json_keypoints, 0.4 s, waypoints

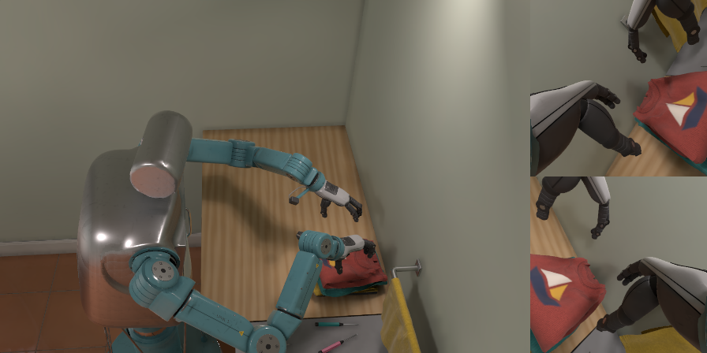R 625 -110 959, 24 0 -97, 90 38 22, 83, tips 15 -2 124, 21 96 125, 4 96 125. L 627 63 960, 25 0 -97, -88 41 -23, 85, tips 15 3 124, 21 -97 126, 4 -97 126. Base. Camera 229 -988 2220, 11 70 -71, 99 -13 2
{"right": {"points": [596.0, -109.4, 1075.0, 579.1, -129.7, 947.1, 671.3, -90.4, 970.1], "thumb": [14.7, -2.1, 124.4], "index": [21.2, 96.0, 125.2], "middle": [3.7, 95.6, 125.1]}, "left": {"points": [597.7, 62.8, 1076.1, 580.9, 84.2, 948.0, 673.7, 40.8, 971.7], "thumb": [15.0, 3.3, 124.4], "index": [21.5, -96.8, 125.7], "middle": [3.9, -96.8, 125.7]}, "base": [0.0, 0.0, 0.000]}

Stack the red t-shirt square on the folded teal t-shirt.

{"right": {"points": [567.8, -122.7, 1075.8, 548.0, -145.2, 946.2, 649.9, -100.6, 973.5], "thumb": [14.7, -7.7, 124.4], "index": [21.3, 101.0, 125.1], "middle": [3.7, 101.5, 125.1]}, "left": {"points": [570.0, 79.6, 1076.3, 551.7, 104.2, 946.6, 652.6, 54.9, 974.8], "thumb": [14.9, 9.4, 124.5], "index": [21.5, -102.3, 125.7], "middle": [3.8, -102.9, 125.7]}, "base": [-0.1, 0.0, 0.000]}
